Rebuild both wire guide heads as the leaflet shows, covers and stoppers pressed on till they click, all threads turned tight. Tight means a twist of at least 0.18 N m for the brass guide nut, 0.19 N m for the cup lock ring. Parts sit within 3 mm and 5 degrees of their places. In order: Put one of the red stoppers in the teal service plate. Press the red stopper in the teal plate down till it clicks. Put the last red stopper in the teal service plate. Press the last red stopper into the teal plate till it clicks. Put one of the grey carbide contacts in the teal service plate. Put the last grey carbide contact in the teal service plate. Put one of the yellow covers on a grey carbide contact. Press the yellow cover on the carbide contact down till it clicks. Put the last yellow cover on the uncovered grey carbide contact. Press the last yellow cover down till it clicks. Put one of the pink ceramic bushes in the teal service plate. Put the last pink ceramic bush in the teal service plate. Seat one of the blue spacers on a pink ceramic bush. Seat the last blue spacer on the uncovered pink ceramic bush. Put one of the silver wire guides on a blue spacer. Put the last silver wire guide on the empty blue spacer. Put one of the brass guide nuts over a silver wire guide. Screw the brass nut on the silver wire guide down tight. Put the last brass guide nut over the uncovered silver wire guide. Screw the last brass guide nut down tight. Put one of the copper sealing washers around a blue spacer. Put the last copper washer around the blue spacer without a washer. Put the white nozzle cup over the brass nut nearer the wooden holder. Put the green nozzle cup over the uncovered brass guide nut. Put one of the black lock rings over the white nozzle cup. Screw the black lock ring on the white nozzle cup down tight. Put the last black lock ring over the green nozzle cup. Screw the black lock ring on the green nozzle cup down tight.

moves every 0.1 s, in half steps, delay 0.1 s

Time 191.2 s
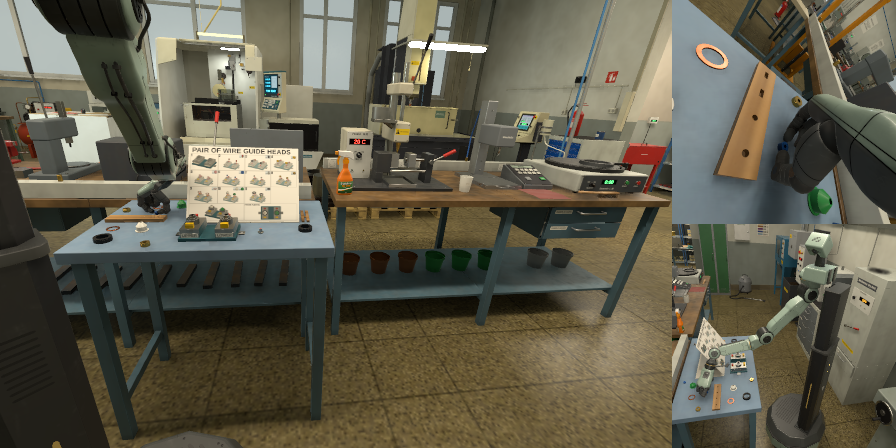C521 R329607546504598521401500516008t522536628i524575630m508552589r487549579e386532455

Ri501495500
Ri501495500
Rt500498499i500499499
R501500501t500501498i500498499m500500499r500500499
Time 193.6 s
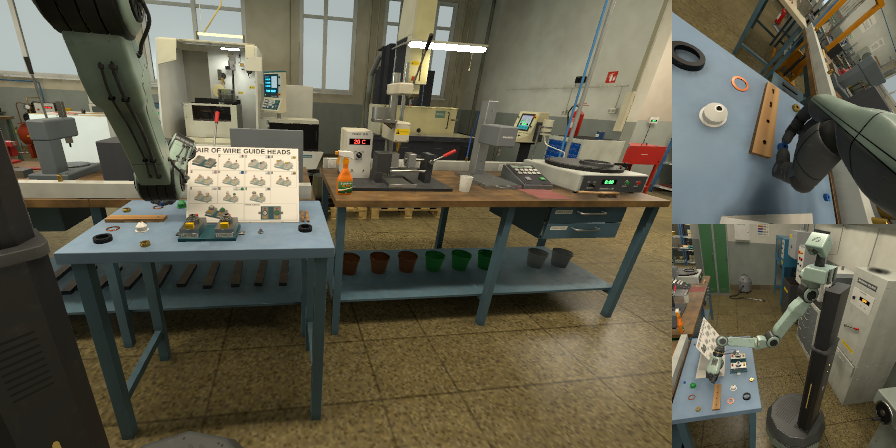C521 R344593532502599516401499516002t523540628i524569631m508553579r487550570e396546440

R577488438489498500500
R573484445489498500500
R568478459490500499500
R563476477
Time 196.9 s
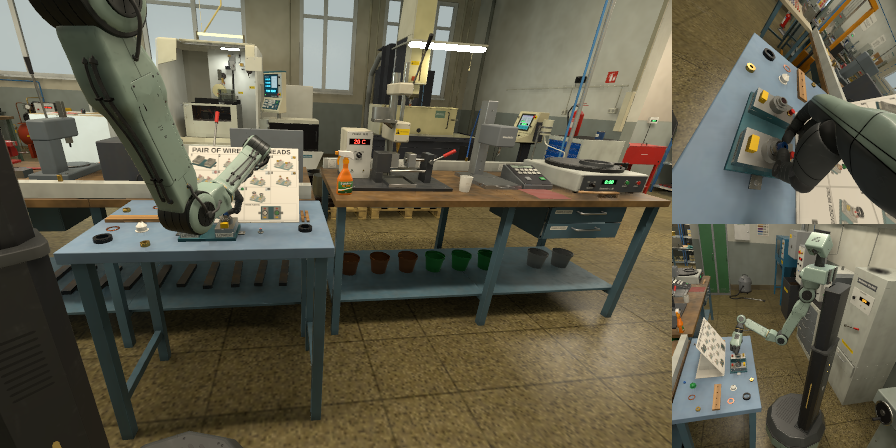C521 R411589507502599515401500516002t523540628i524569631m508553579r487550570e420556419

R501502499
R503502500
hold
hold
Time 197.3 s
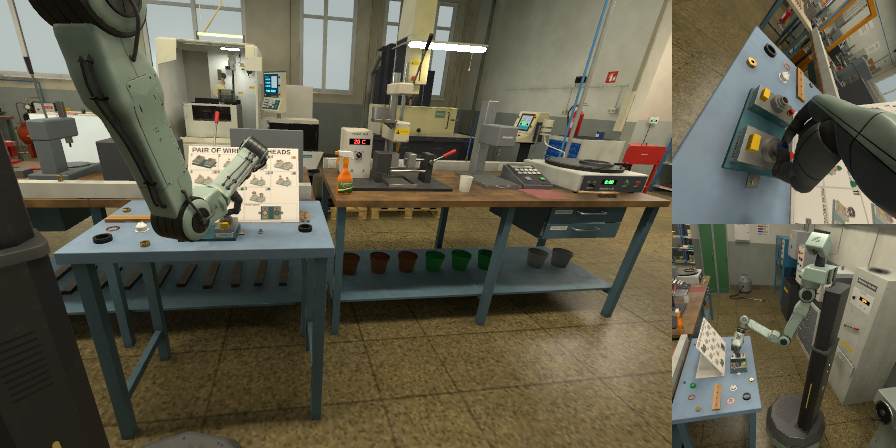C521 R411589507503598521401500516002t522540628i524569631m508553579r487550570e419558415

Rt501502499i501497498
Rt500501500i500499500
Rt500499500i500501500
hold
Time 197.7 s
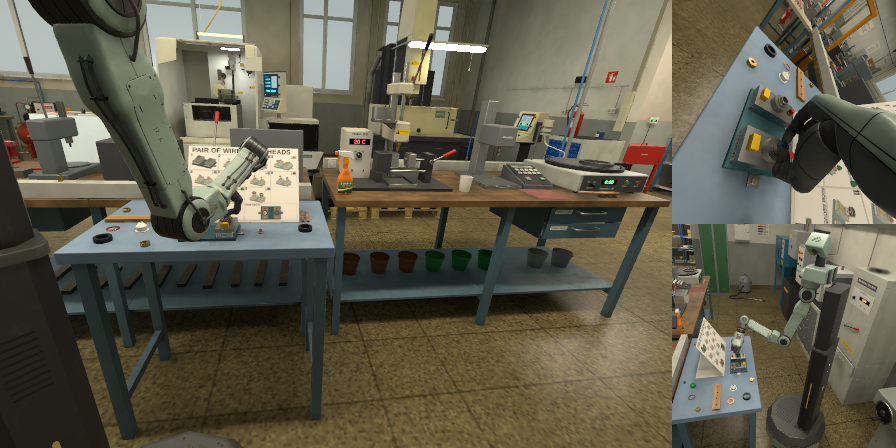C521 R411589507503598521401500516002t522540628i524570630m508553579r487550570e419558415

Rt500499500i500501500
Rt500499500i500501500
Rt500497500i499503500
Rt500493501i499509500m500500503r500499503
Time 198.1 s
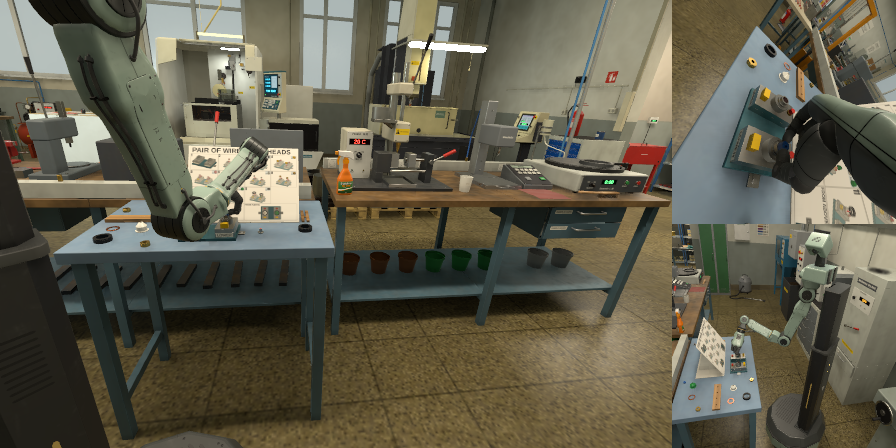C521 R411589507503598521401500516004t522539628i524571630m508553579r487550570e419558416

Rt500495500i499510500m500500507r500499506
R499500501t500498500i499505500m500500507r500499507
Rm500500507r500499506
Ri500498500r500499504
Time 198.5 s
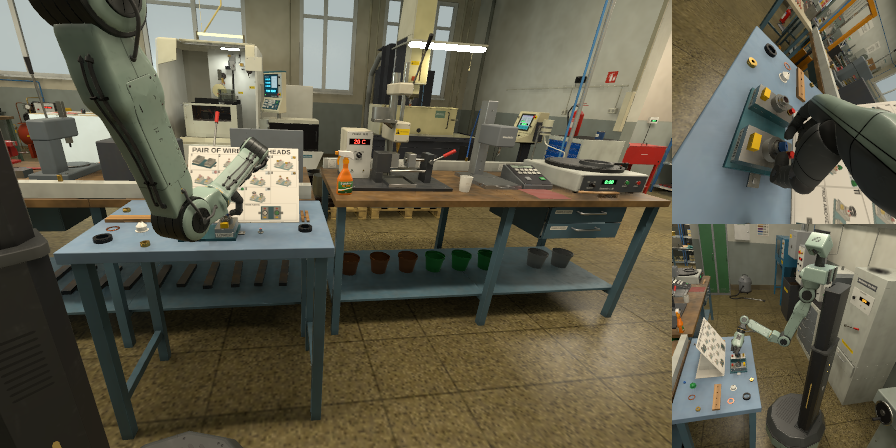C521 R412589507503598521401500516014t522533629i523580630m508553583r487549574e419558415

Rm500500503
hold
Rr500500501
R500500500499500499500
R499502501487500502500
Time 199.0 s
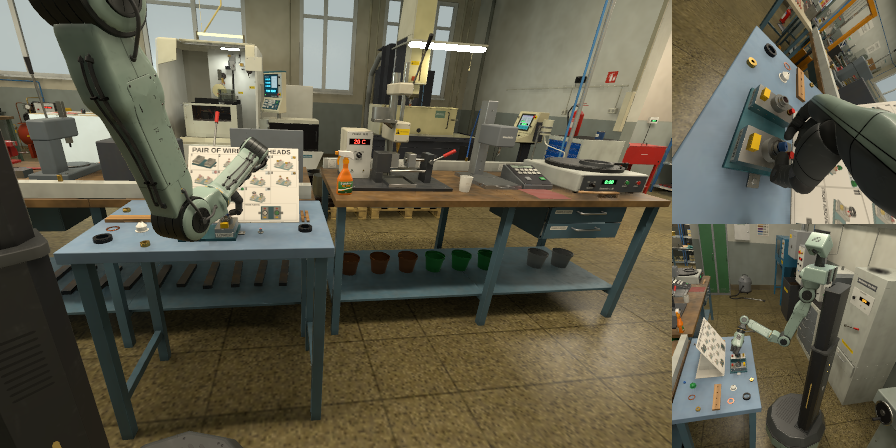C521 R411589507503598521401500516013t522534629i523579630m508552589r487548579e419558416

R499502504475500504500
R500500506468500505500
R500500506468500505500
R502502504476500505500
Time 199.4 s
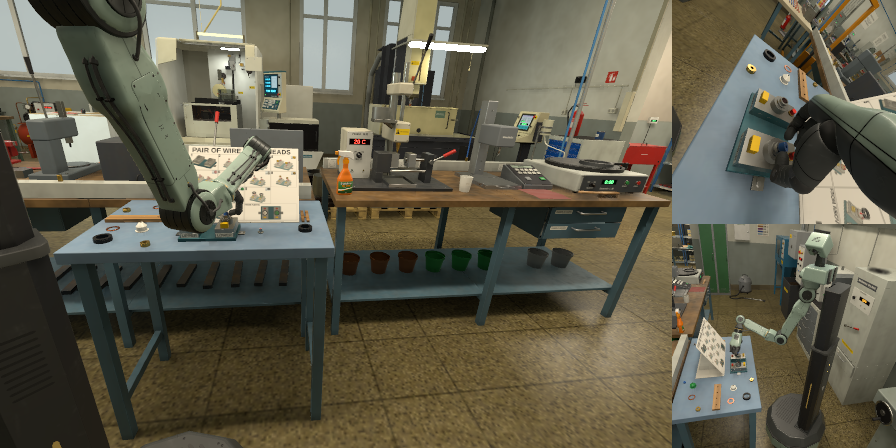C521 R411590507501600505401500516012t522534629i523579630m508552589r487548580e421555424

R501500501483500503500
hold
R499498499497502500500
hold
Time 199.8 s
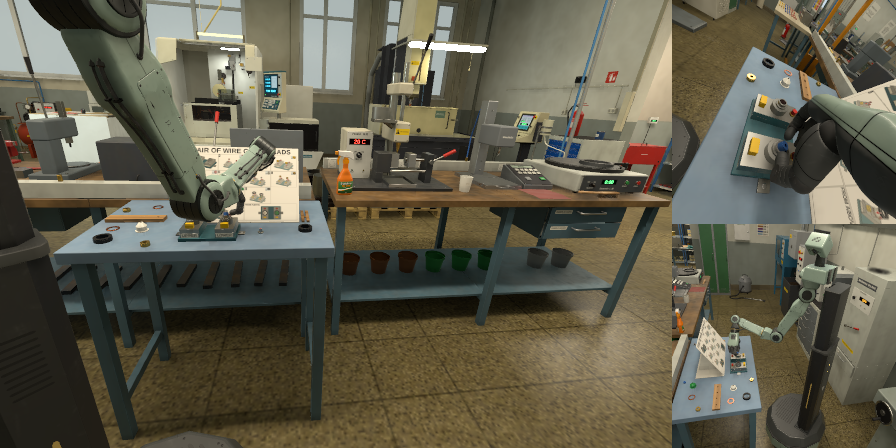C521 R411590507498600492401500516012t522534629i523579630m508552589r487548580e422552430

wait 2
Rt500503500i500497500
Rt500505500i500495500
hold
Ri500495500
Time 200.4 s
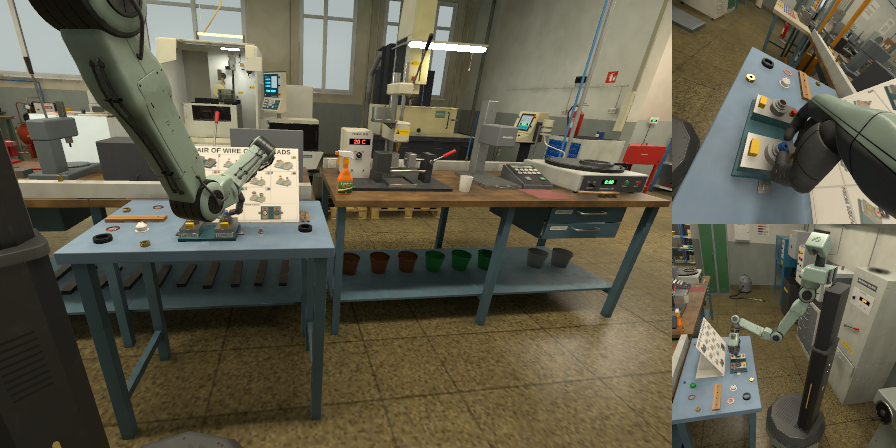C521 R411590506498600491401500517010t522535629i523577630m508552589r487548580e422552430

R499500501i500495500
Rt500501500i501495500
Rt500502500i501495500
Rt500499500i500499500
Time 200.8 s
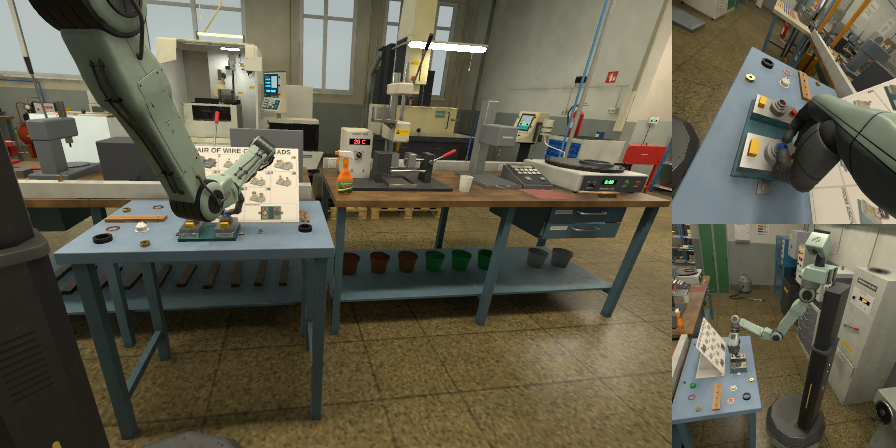C521 R411590507498600491401500517003t522539629i524571631m508552589r487548580e422552430

R501502499t500501499i500498499m500500499r500500498
Rt500502498i500497498m500500496r500500496
Rt501504498i501496498
Rm500500496r500500496
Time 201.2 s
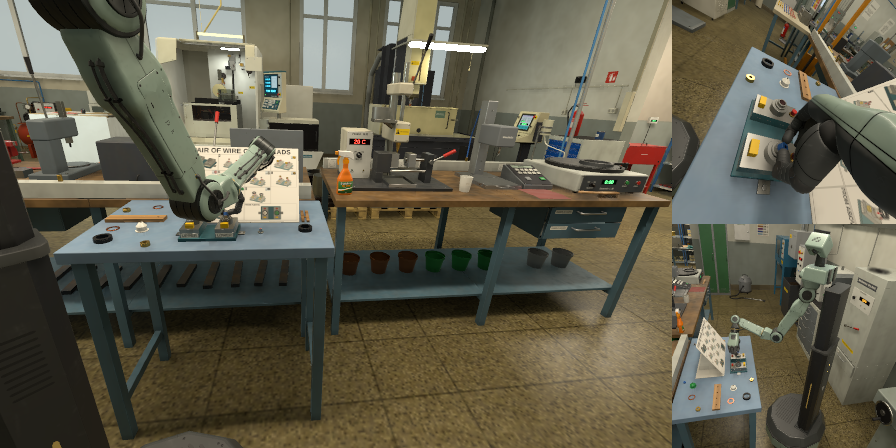C521 R411590507498600491401500517003t522539628i524570631m508553589r487548579e422552430

Rm500500496r500500497
Rm500500496r500500497
Rt500503500m500500496r500501497
R503498500m500500496r500501497
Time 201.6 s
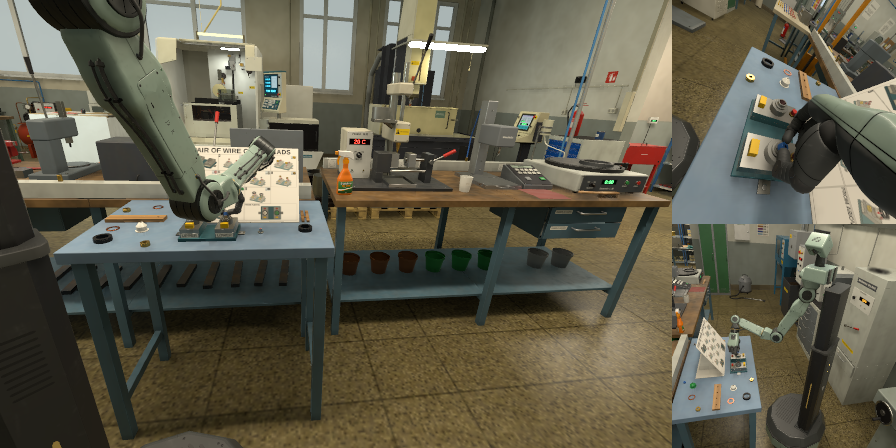C521 R411590507498600491401500517002t522540628i525569630m508553582r487548574e422552430

R503494500
R500492500m500501498r500501498
R500492500
R500494500
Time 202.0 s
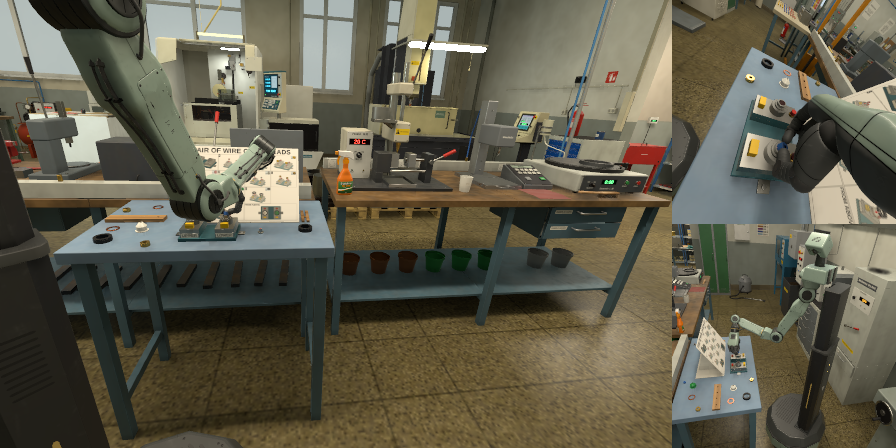C521 R411589507498600491401500517002t522540629i525569630m508553578r487550570e422552431

hold
hold
hold
R499498499503498500500
R499498499507498498500
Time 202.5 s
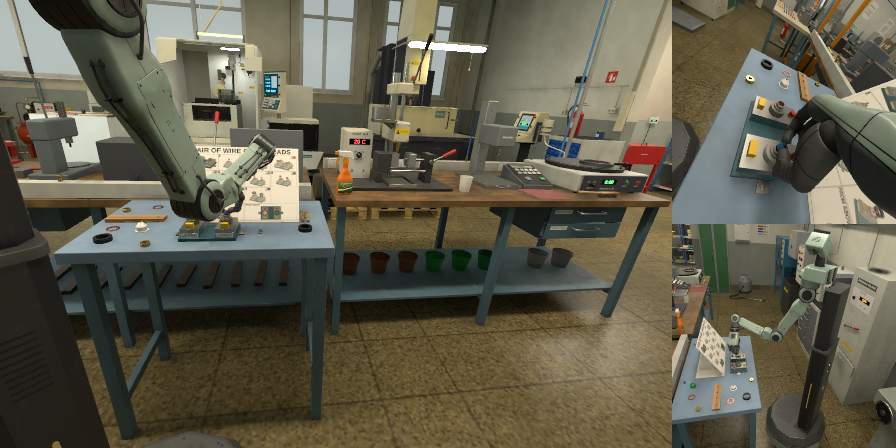C521 R411588507498600491401500517002t522540629i525569630m508554578r487550570e422551431

R499498499510500498500
R499498499513500498500t501504498i500496499r500501499
R499498499513500498500
R499500499513500498500
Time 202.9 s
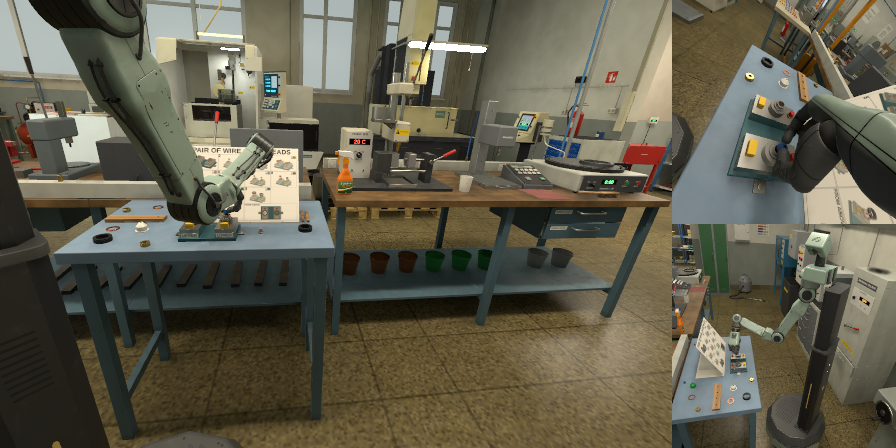C521 R411588507499600497401500516002t522540629i525569630m508554578r487550570e421553428

R500500500513500498500
R500500497513500498500
R499498499510500498500
R499500499507500498500
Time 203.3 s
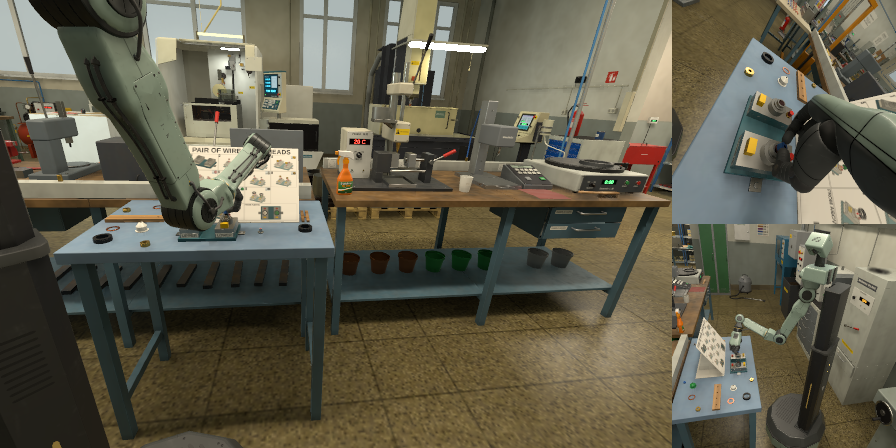C521 R411588507501600508401500516002t522540629i524569631m508554578r487551569e420555423

R500500500
hold
hold
hold
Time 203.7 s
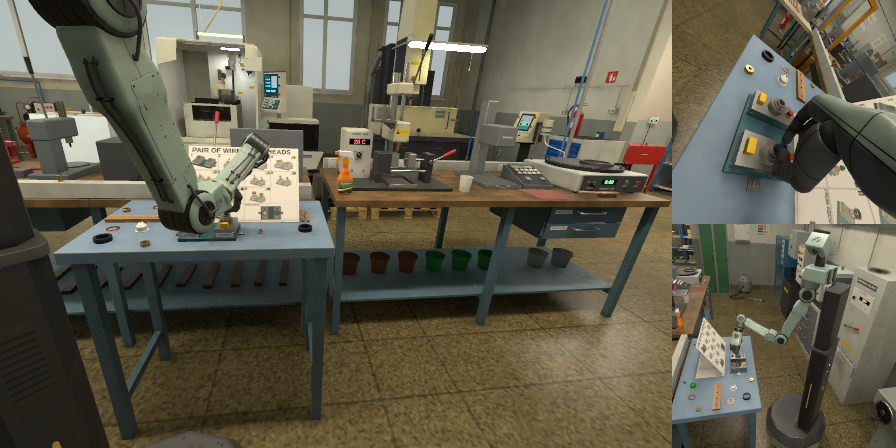C521 R411588507502599511401500516002t522540628i524569631m508554578r487551569e420556421

hold
R501500499
R503502497
hold
R501502499
R501504501
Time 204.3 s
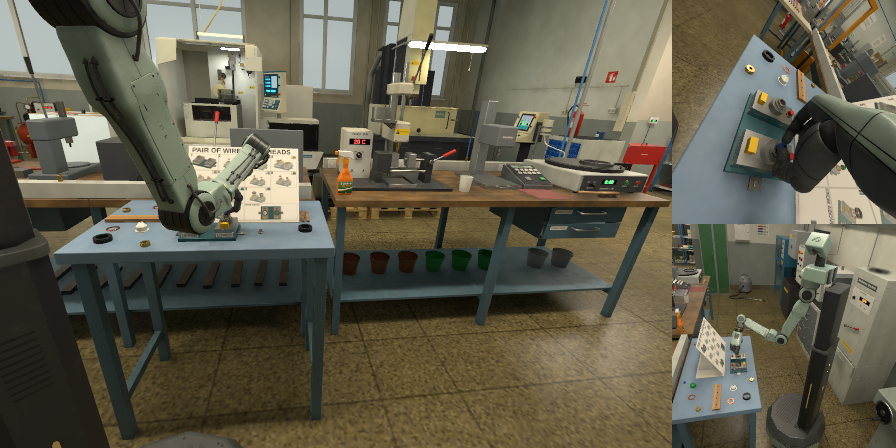C521 R411588507502599511401500516002t522540628i524569631m508554578r487551569e420556421

R499504501
R497502503
R497502503503500500500
R497502500513500498500
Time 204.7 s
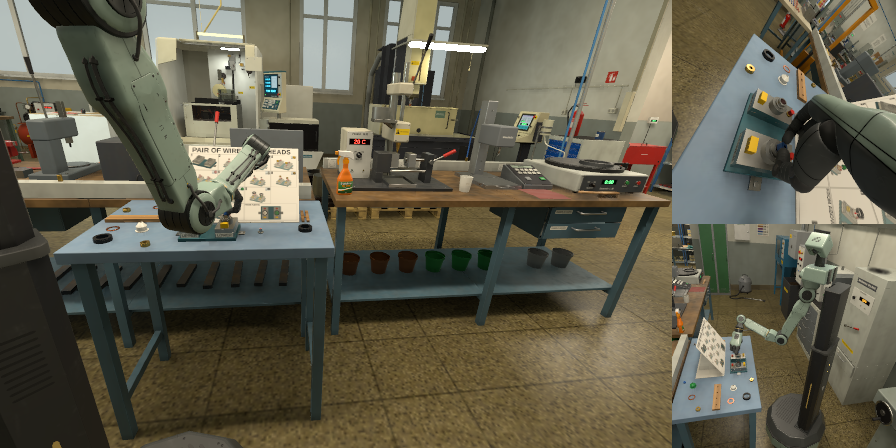C521 R411589507502599511401500516002t522540628i524569631m508554578r487551569e420556421

R498502496523500496500
R498504493530500495500
R501504493530500495500t500502499i500497498m500500501r500500501
R501502496518500498500i500498499m500499502r500499502
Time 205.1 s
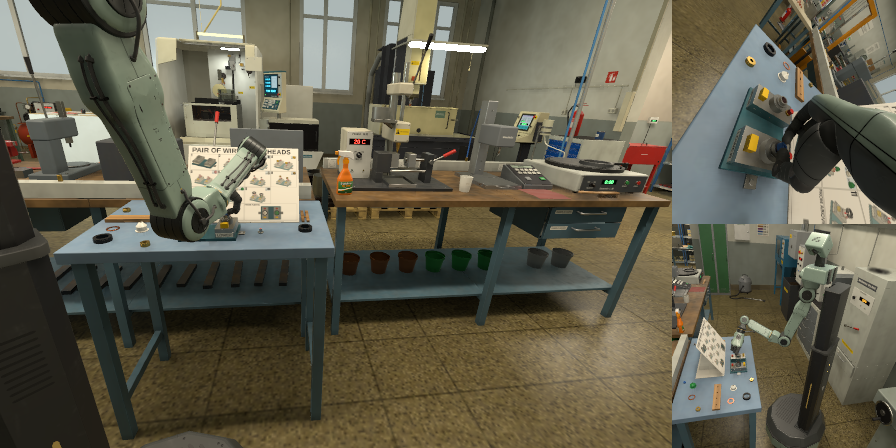C521 R411589507504597523401500516002t523540628i524569631m508554578r487551569e418558413

Ri500497498m500499503r500499503
R501502501
Rm500500501
Rt500503499
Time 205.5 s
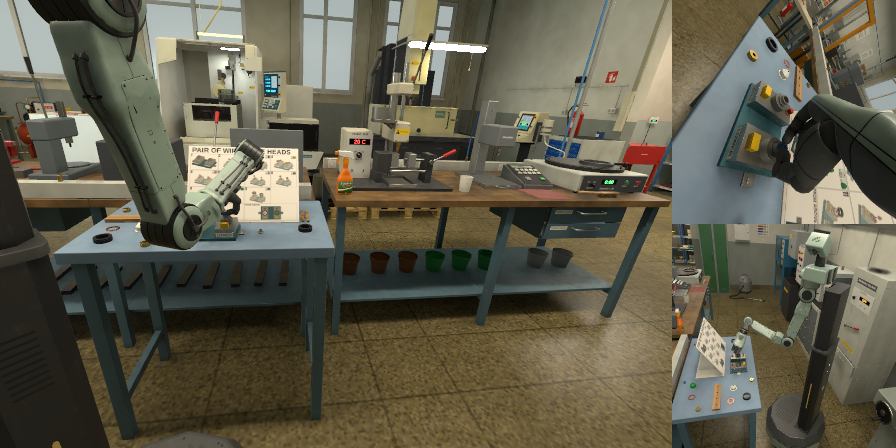C521 R411589507505594534401500516002t522540628i524570631m508553581r487550571e417560409

Ri501496499m500500499r500500499
Rt500502499i500497499
Rt500501500i500499500r500500499
Rt500499500i500500499m500500501r500500501
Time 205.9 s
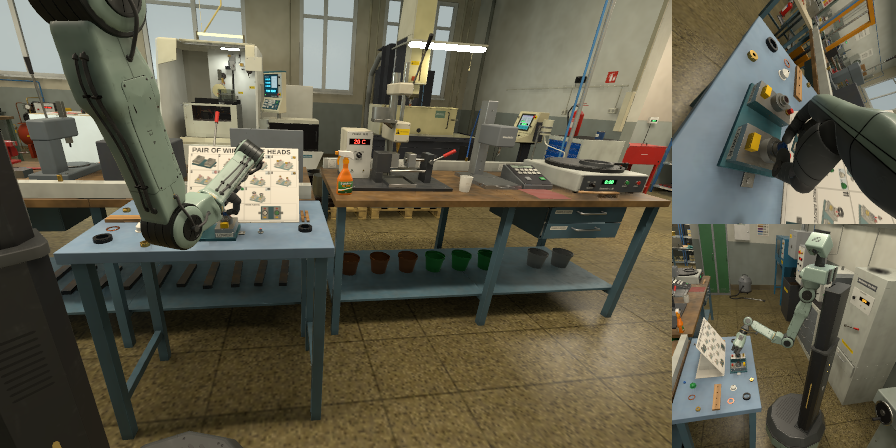C521 R411589507505594533401500516002t522540628i524570631m508553580r487550571e417560409

Ri500501500m500500501
Rt500498500
Ri500501500
Rt500496500i499503499
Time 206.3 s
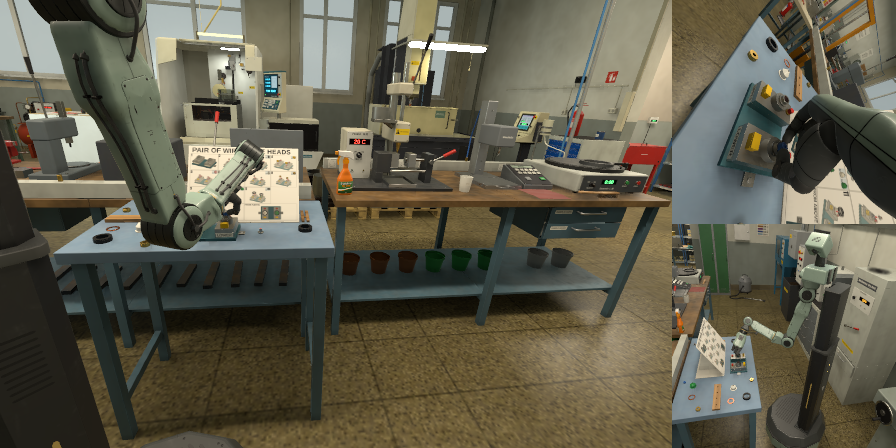C521 R411589507505594533401500516004t522539628i524571631m508553581r487550572e417560409

Rt500493501i499508500m500500503r500499502
Rt500495500i499507500m500500505r500499505
Rt500499500m500500506r500499506
Rm500500505r500499505
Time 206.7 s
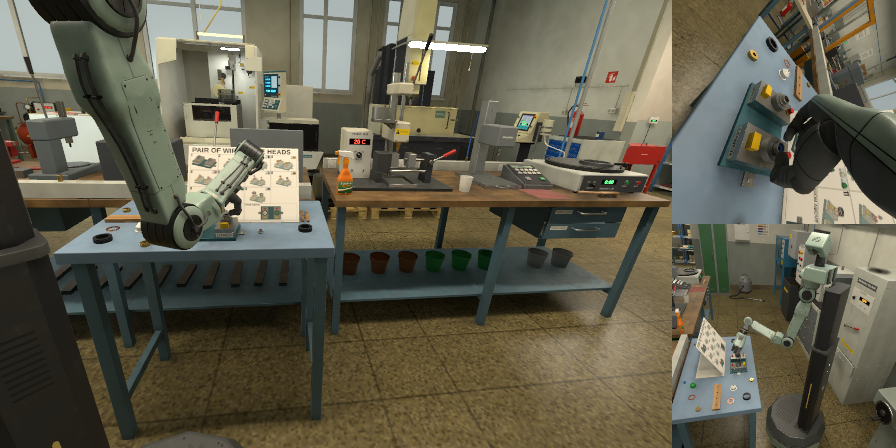C521 R411589507505594533401500516012t522534629i523576631m508552582r487549573e417560409

hold
Rm500500502
Rr500500501
hold
R500498500
R500490500
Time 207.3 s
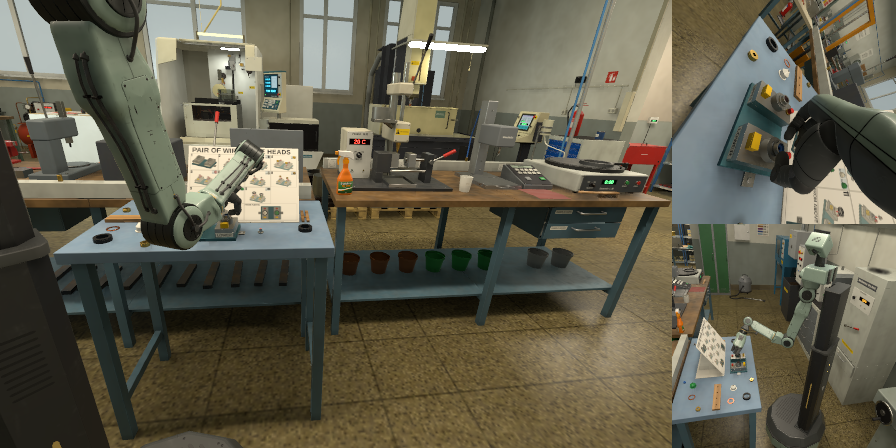C521 R411589507505594533401500516012t522534628i523579631m508552589r487548580e417560409

R499482499
R495472490500504500500
R492466479499510499500
R483472457497518500500
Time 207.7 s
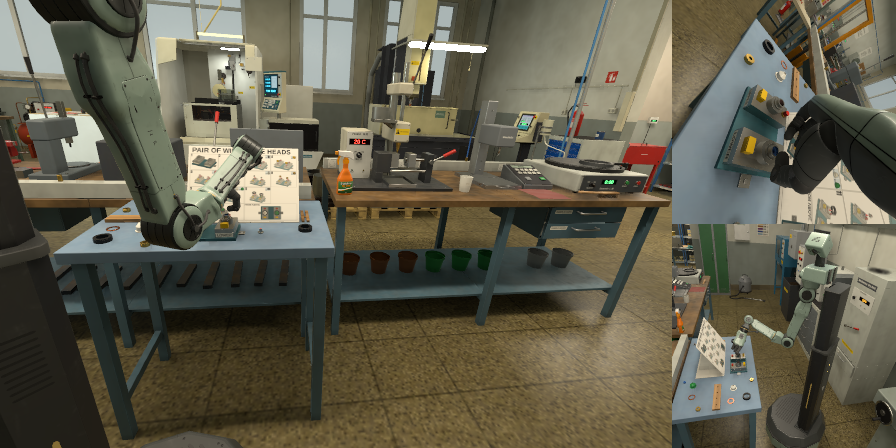C521 R410584506506594533402500519012t522534628i523579631m508552589r487548580e417560409

R475482436496524502500
R471486426496528502500
R470490423496530502500
R474492432496528502500
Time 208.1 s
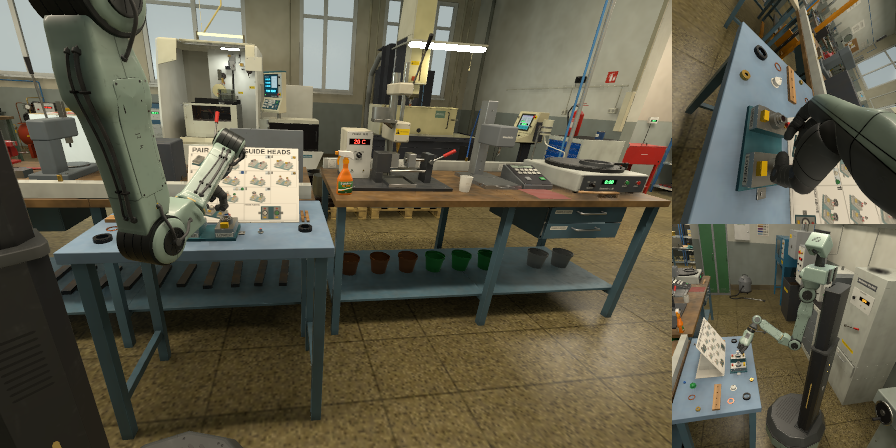C521 R405580491512595529407500537012t522534628i523579631m508552589r487548580e413562395

R478494444496522502500
R485496464497514503500
R492500479499508501500
R495500490499504501500
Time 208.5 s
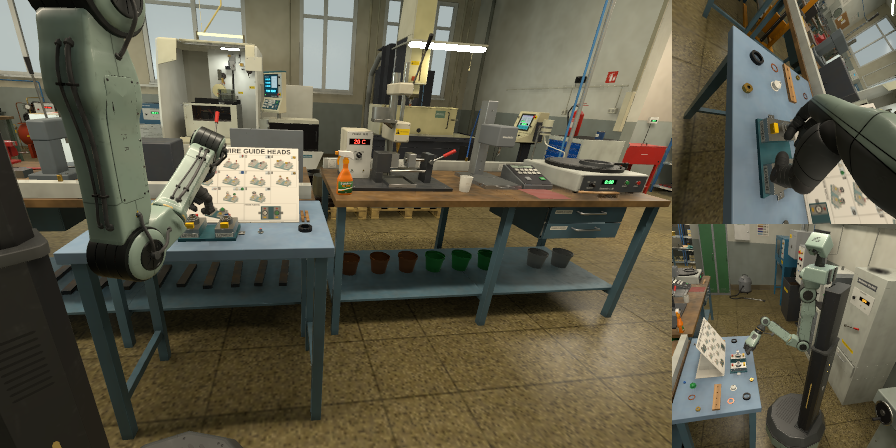C521 R401579480514596525414500551012t522534628i523579631m508552589r487548580e410562380

hold
hold
hold
B503500503
B511500508
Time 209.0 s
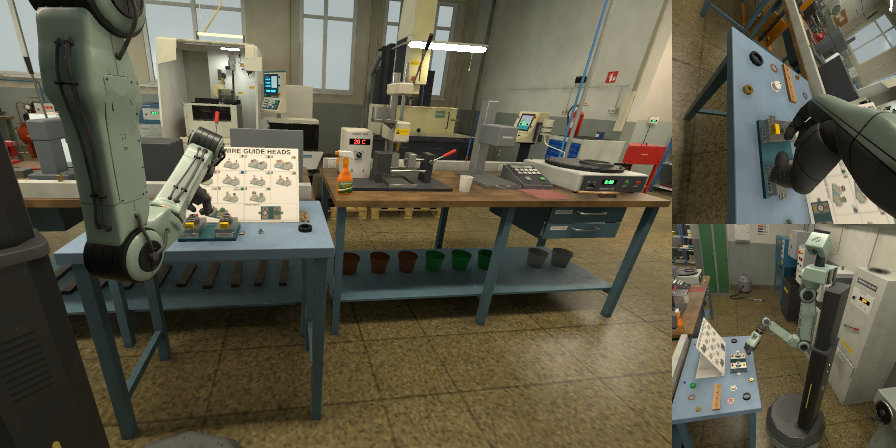C521 R400579480514596524414499552012t522534628i523579631m508552589r487548580e410562379

B522500516
B533501524
B543501531
B550501534
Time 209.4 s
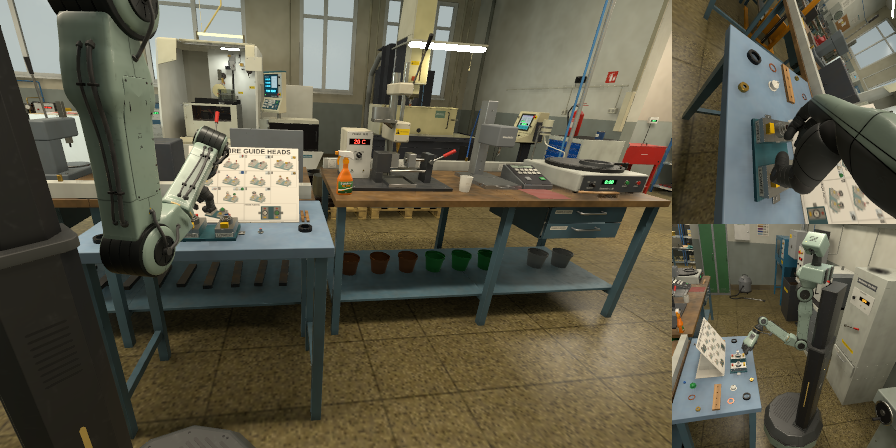C521 R400579484513596525413499549012t522534628i523579631m508552589r487548580e414562386

B554502537
B555502540
B555502538
B552502536
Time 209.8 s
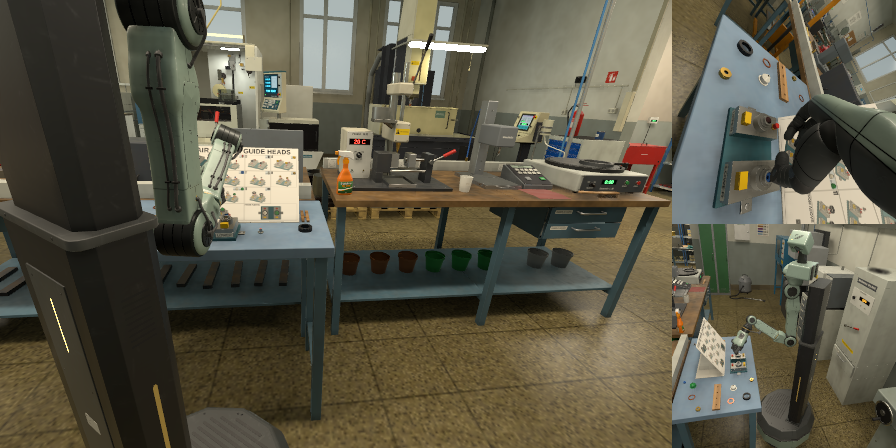C521 R401579505510596526407499537012t522534628i523579631m508552589r487548580e426562407

B546501532
B537501525
B527501519
B515500511
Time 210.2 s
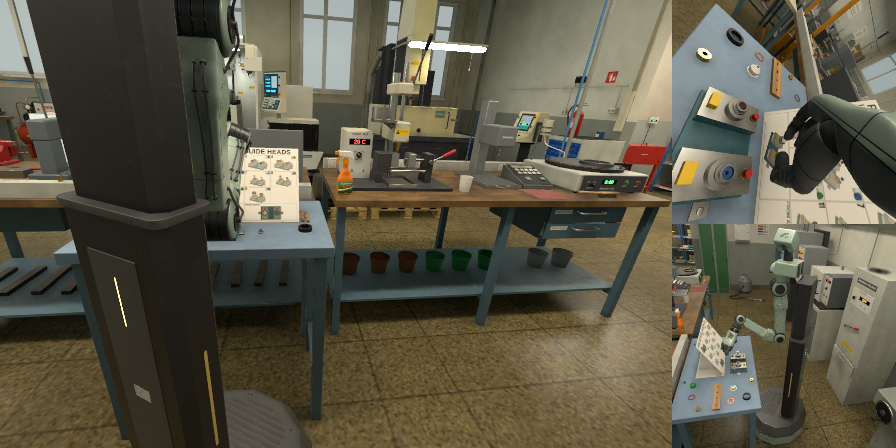C521 R399579522507596527404499528012t522534628i523579631m508552589r487548580e434562427

hold
hold
hold
hold
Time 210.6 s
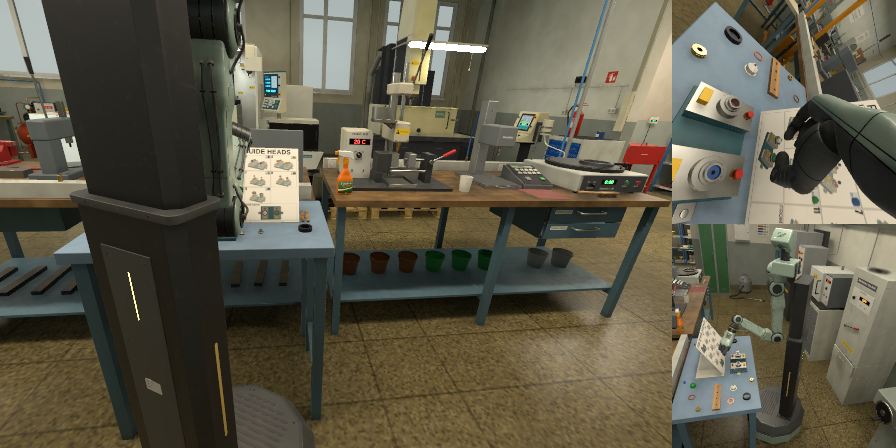C521 R398579525507596527403500526012t522534628i523579631m508552589r487548580e435562430

hold
R491500501500504500500
R478498499497508499500
R457498498496514500500
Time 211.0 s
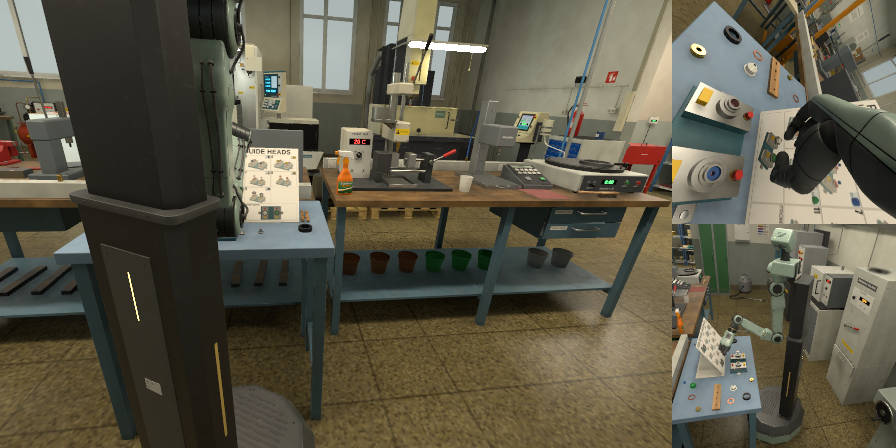C521 R398579525507596527404499527012t522534628i523579631m508552589r487548580e435562430

R439498500497522502500
R427500502497526502500
R419498502495530503500
R415498502494532506500
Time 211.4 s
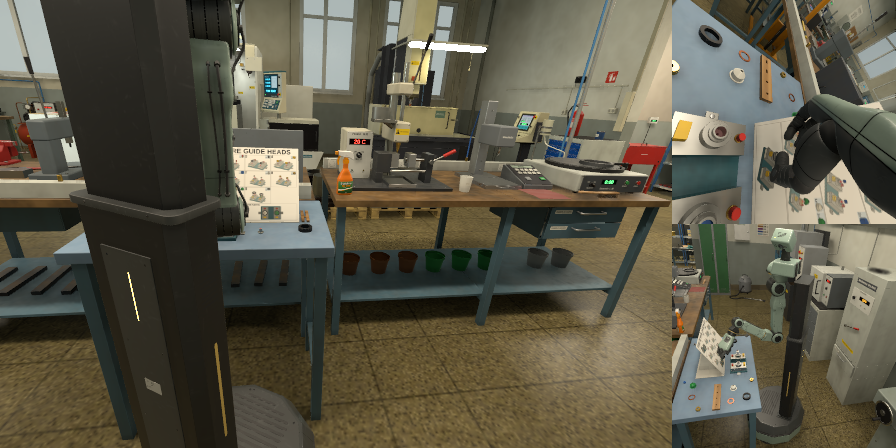C521 R385579525511597522409501542012t522534628i523579631m508552589r487548580e436562433

R413500506494532506500
R414502512494534506500
R418504519496534505500
R427508526497534507500
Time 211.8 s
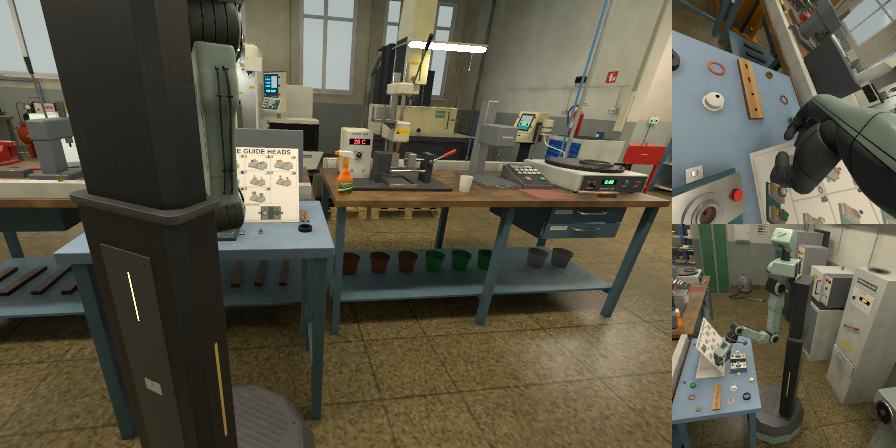C521 R369579525513598515421501561012t522534628i523579631m508552589r487548580e431562442

R434512533495534508500
R446514538495534508500
R456512539498532508500
R465512540498532508500
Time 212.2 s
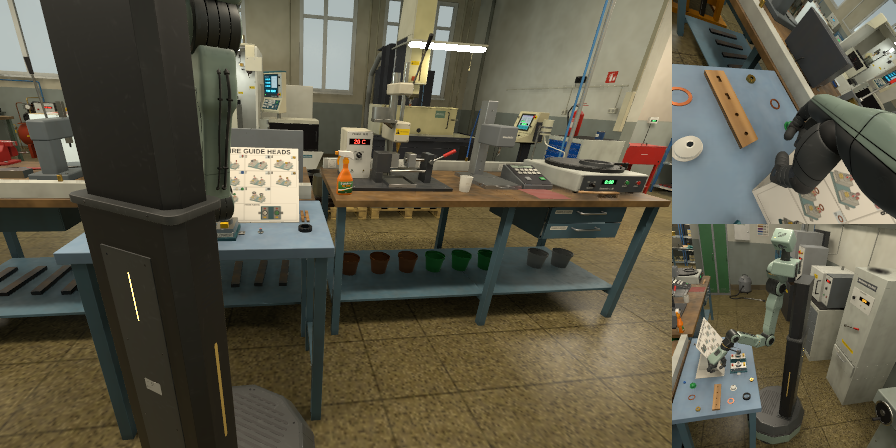C521 R352581532512599507442501582012t522534628i523579631m508552589r487548580e421561451

R473512537498534508500
R481512537498534508500
R485510537497534507500
R487508536500534507500
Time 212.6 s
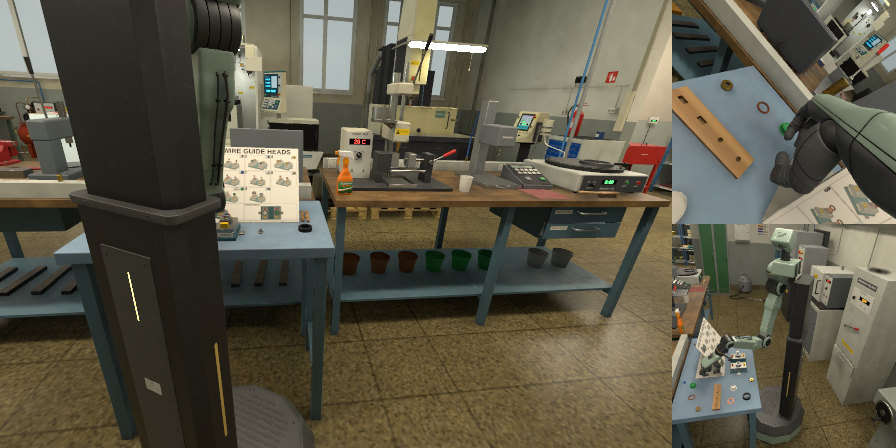C521 R345584541507600502465500594012t522534628i523579631m508552589r487548580e414558457

R488510535500534507500
R488510535500534507500
R488508535501534506500
R488510535501534506500
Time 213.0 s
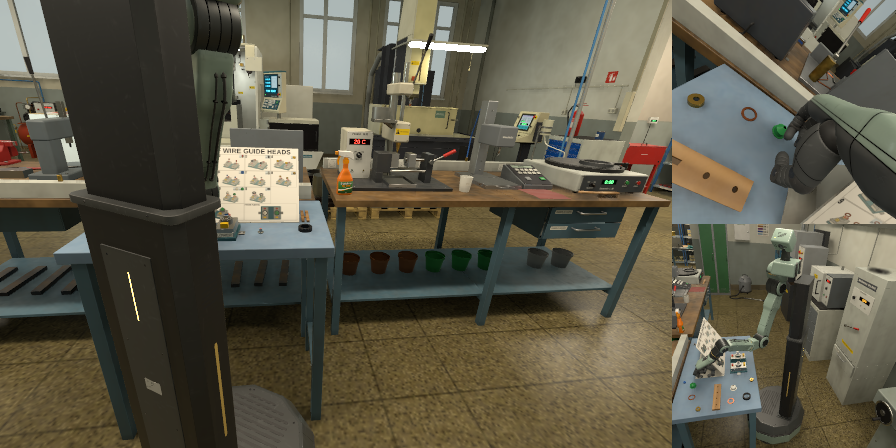C521 R342586549502600500491501600012t522534628i523579631m508552589r487548580e407556463

R490510534502534508500
R494508536502534508500
R497508537502534508500
R501508537502534508500
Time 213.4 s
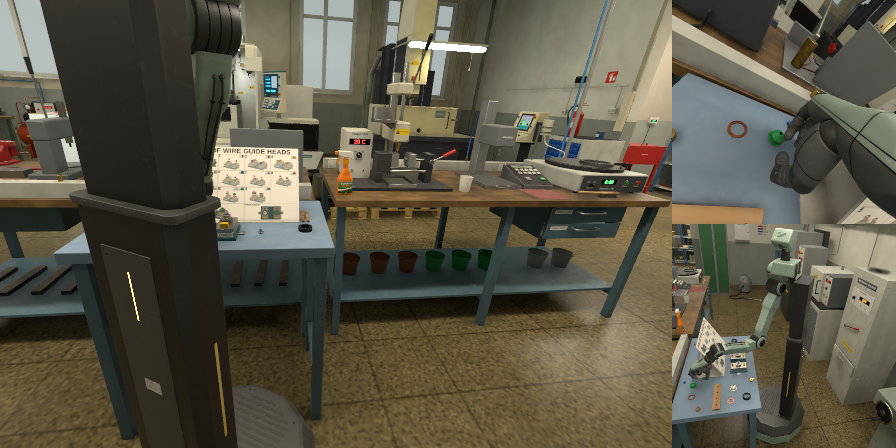C521 R340589557496600501518500598012t522534628i523579631m508552589r487548580e402552468

R508508537502534508500
R514506538504534507500
R518504538504532507500
R522504540504532507500
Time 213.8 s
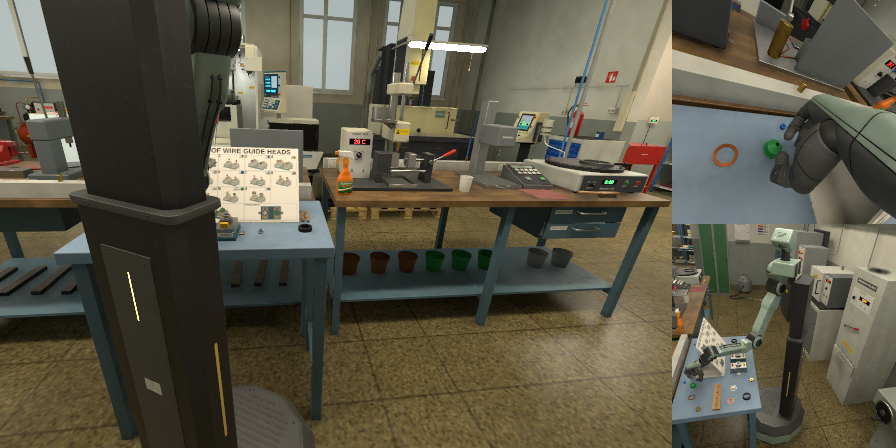C521 R341591565491599504543500590012t522534628i523579631m508552589r487548580e397548474

R525504541506534506500
R525504541506534506500
R528504542506534506500
R525508538505532504500
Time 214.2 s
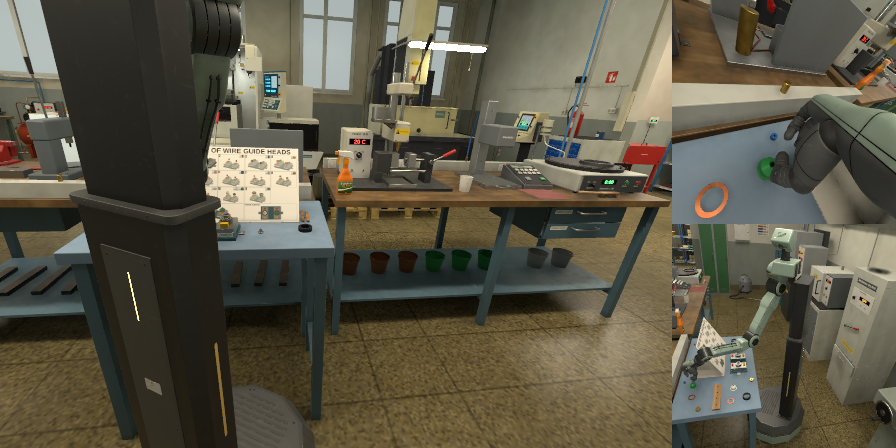C521 R346592575487599510565500576012t522534628i523579631m508552589r487548580e395545480

R522514533505528504500
R517530525504522502500
R512544516504514502500
R507544508503506501500
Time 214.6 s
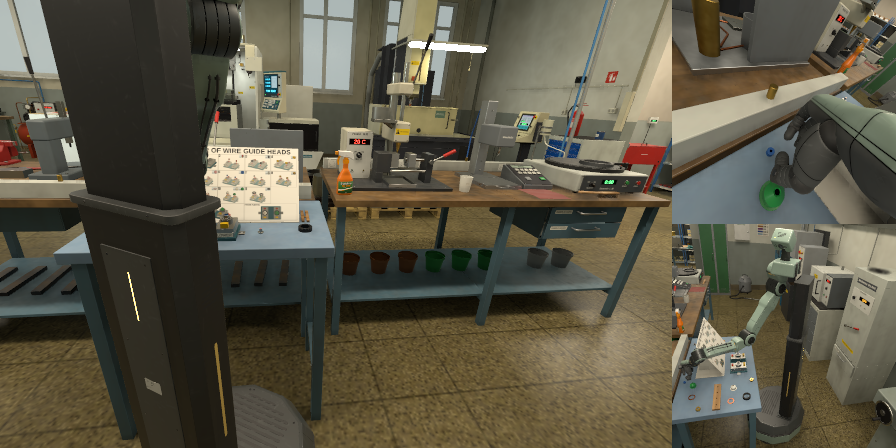C521 R351595582487598516580500561012t522534628i523579631m508552589r487548580e392540486

R501532502
R500516500
hold
hold
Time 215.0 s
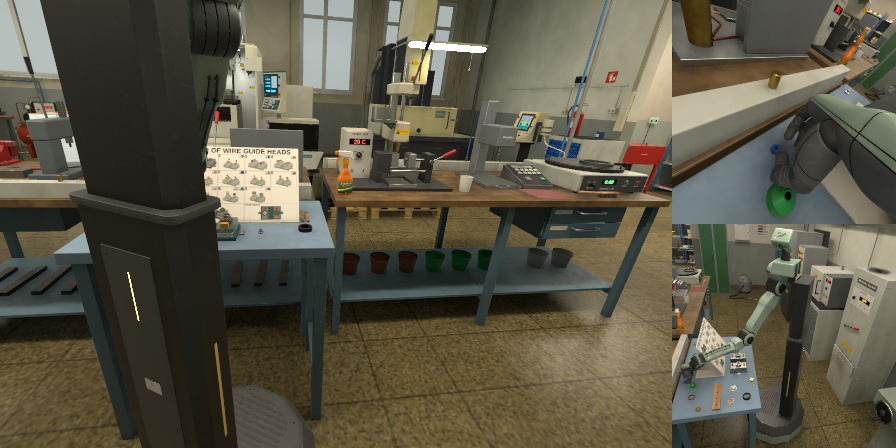C521 R351603584487598518581500558012t522534628i523579631m508552589r487548580e392539487

hold
hold
R497508502
R493518504t500501500i500498500
R492520510i500499500
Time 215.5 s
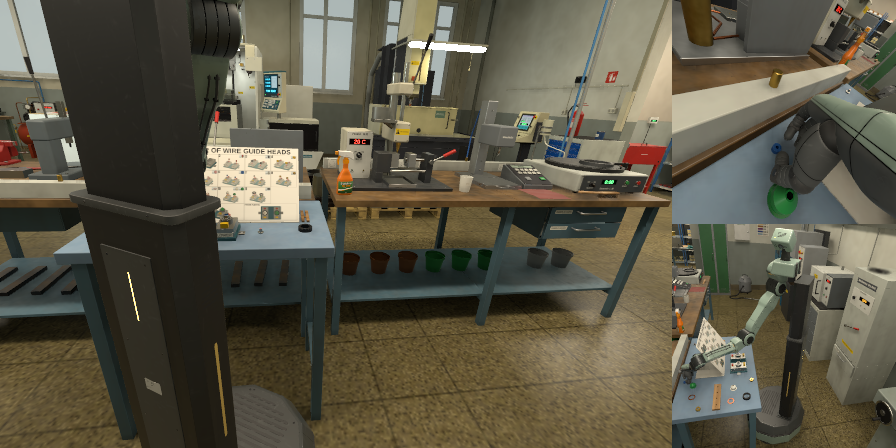C521 R351604584487598518581500559012t522534628i523579631m508552589r487548580e392539487

R492518510t500503499i500497499m500500498r500500498
R495510508t500502500i500498500m500500501r500500501
Rt500501500i500498499m500500501r500501500
Rt500502500i500497499m500500498r500501497
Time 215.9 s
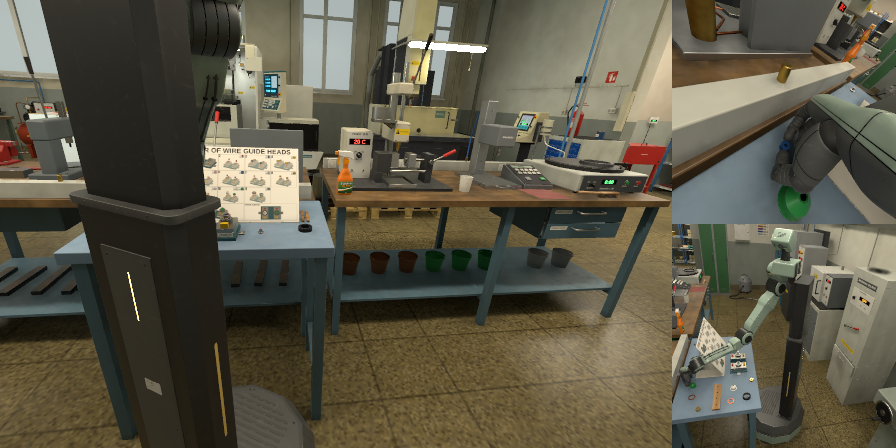C521 R350608586487598518581500559009t522536628i524576630m508552589r487548579e389536490

Rt500501500i500498500m499500500r500499500
Rt500503501i500496501r500499501
Rt500503501i500496501m500500502
Rt500503500i501495500
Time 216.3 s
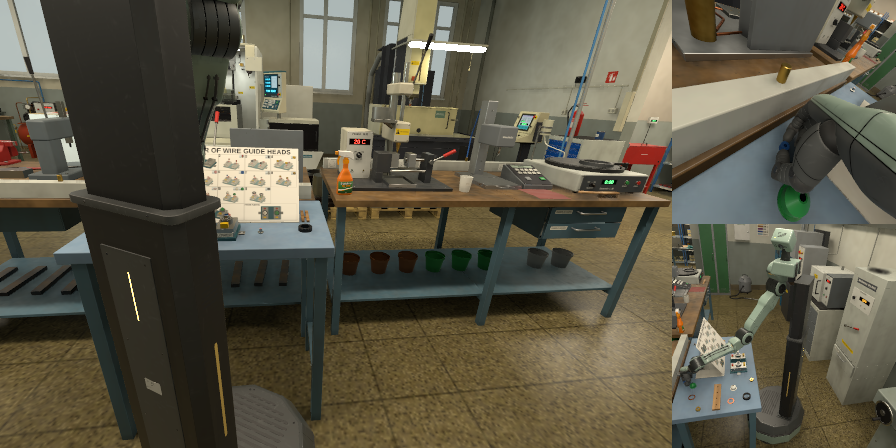C521 R350607586487598518581500559005t522538629i524573631m508552589r487548579e390536490

Rt500503500i501495500
Rt500500499i500499499
Rt500502498i500498498m500500497r500501497
Rm500500496r500500496
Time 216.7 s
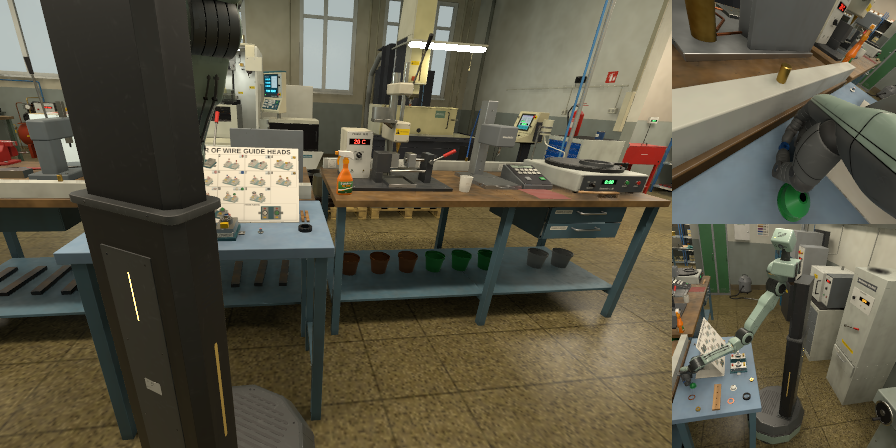C521 R350607586487598518581500559003t522539629i524570631m508552589r487548579e390536490

Rt501504499i501496499
Rm500500496r500500497
Rm500500496r500500497
Rm500500496r500500497
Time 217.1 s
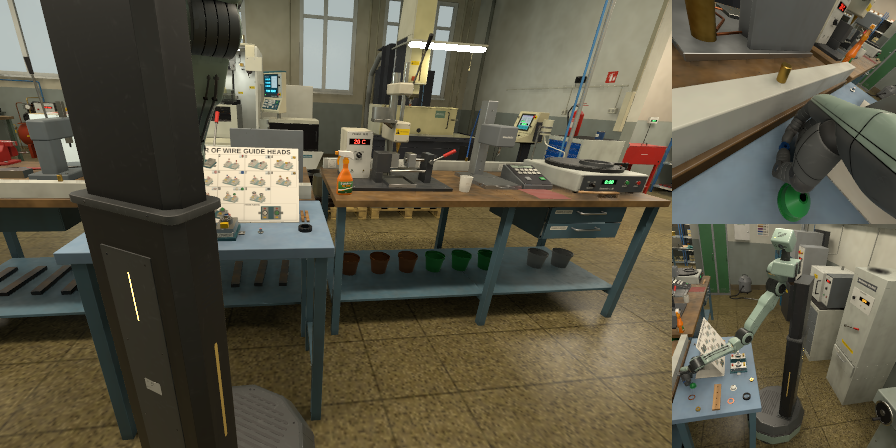C521 R350607586487598518581500559002t522540629i525570631m508552584r487549575e390536490

Rm500500496r500501497
hold
R500494500m500501497r500501498
R502486499r500501498
